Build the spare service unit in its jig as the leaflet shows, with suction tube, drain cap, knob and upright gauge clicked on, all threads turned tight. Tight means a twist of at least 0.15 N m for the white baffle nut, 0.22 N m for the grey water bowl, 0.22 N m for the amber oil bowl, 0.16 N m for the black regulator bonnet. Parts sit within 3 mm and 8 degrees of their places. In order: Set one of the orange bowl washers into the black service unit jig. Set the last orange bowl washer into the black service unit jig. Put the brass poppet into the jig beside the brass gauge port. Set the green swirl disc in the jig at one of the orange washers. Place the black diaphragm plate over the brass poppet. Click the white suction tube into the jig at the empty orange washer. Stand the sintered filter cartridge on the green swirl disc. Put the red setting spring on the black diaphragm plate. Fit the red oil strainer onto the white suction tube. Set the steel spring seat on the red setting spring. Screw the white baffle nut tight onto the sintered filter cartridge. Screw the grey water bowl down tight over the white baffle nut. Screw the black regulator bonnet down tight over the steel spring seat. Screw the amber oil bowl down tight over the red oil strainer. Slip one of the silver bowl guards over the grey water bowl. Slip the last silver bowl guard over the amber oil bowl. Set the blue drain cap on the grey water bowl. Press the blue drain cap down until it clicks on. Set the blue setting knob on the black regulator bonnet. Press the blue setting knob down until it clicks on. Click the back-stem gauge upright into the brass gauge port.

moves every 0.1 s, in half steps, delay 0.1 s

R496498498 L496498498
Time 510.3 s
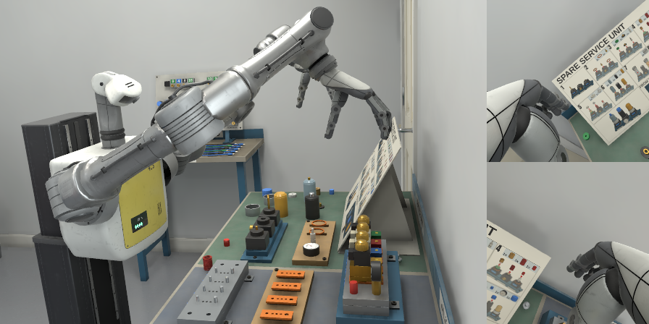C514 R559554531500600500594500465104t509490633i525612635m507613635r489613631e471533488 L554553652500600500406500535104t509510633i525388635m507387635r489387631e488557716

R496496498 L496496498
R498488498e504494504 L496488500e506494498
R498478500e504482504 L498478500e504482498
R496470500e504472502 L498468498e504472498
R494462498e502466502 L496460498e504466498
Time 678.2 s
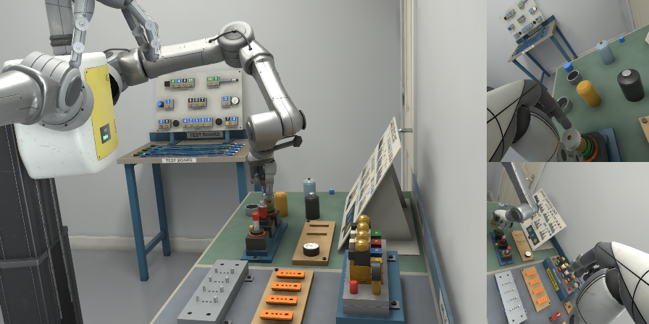C514 R447501466500600500593500536104t509490633i525612635m507613635r489613631e388517418 L509604588501600500533500406019t514474634i516424636m507454580r489457571e496507629

L499500502499394502500e502544539
L499500502500392500500
L497498501499392497500
L497498503498394499500
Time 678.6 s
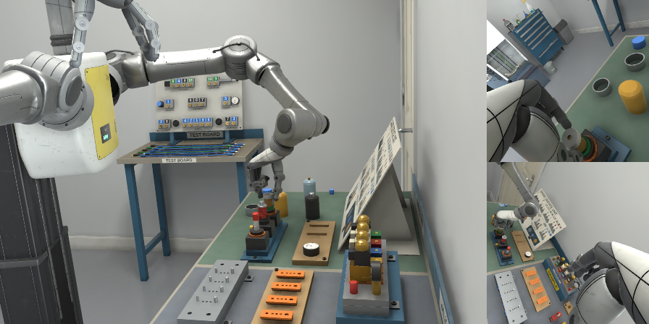C514 R447501466500600500593500536104t509490633i525612635m507613635r489613631e388517418 L509604588500600501590501457019t514474634i516424636m507454580r489457571e495514639

L498500506498392499500e487518585
L499500504498392499500
L499498504498392499500
L499498504496392499500
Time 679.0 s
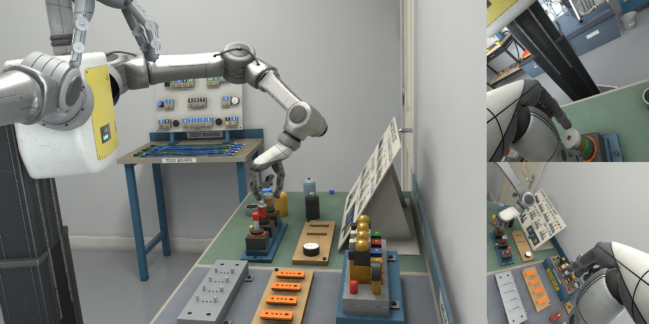C514 R447501466500600500593500536104t509490633i525612635m507613635r489613631e388517418 L509604588500600501594500534019t514474634i516424636m507453580r489457571e492517658

L499498504496392499500
L497498501499392497500e463480580
L497498501499392497500
L497498501497392497500
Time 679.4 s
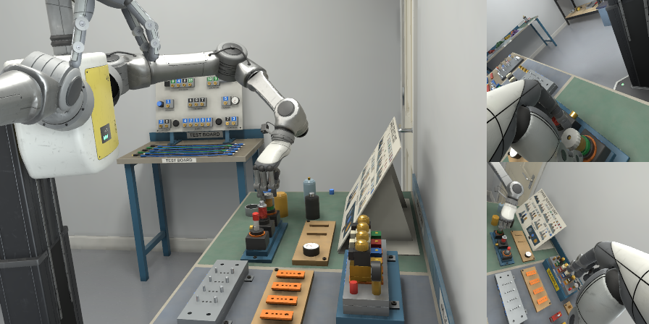C514 R447501466500600500593500536104t509490633i525612635m507613635r489613631e388517418 L509604588499600502533499594019t514474634i516424636m507453580r489457571e484512675

L497498501497392497500
L496498500498394499500
L494496498498394499500
L497494497497392497500e522382376
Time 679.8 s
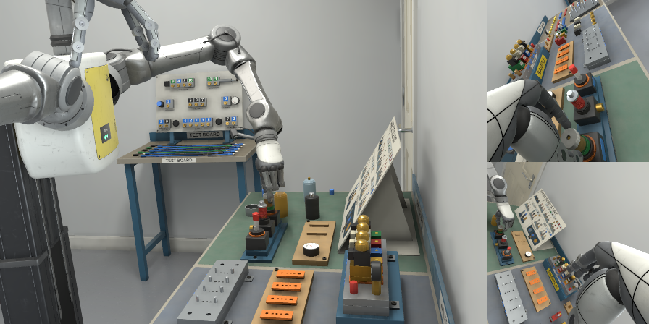C514 R447501466500600500593500536104t509490633i525612635m507613635r489613631e388517418 L509604587498600500465499594019t514474634i516424636m507453580r489457571e484492668

L502492501500392496500e517434399
L503496510503390497500e517490440
L499500513503392497500e520534469
L495502513505392498500e525570490
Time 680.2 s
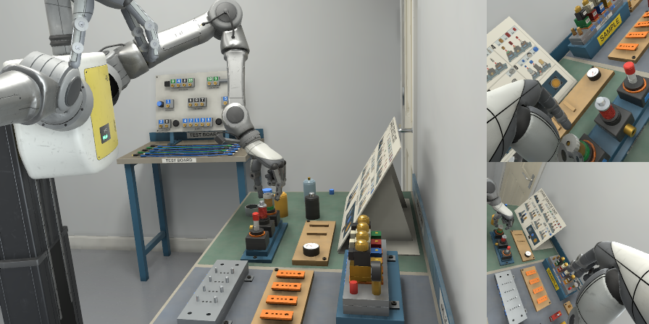C514 R447501465500600500593500536104t509490633i525612635m507613635r489613631e388517418 L510603586499600498408500540021t514476635i516424636m507453580r489457571e488487654

L493500508505400498500e526588493
L492498505505414498500e522588487
L493498502505438498500e517558479
L493498502503470499500
